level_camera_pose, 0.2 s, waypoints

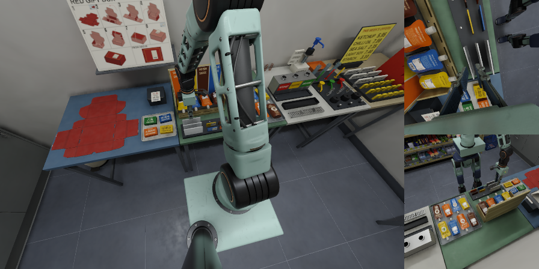R -69 623 498, 0 100 1, 20 1 -98, 22. Base. Camera 757, 0 87 50, 100 0 0
R483656375500600501520501402022 B500500500

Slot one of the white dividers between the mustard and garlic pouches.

R483659375
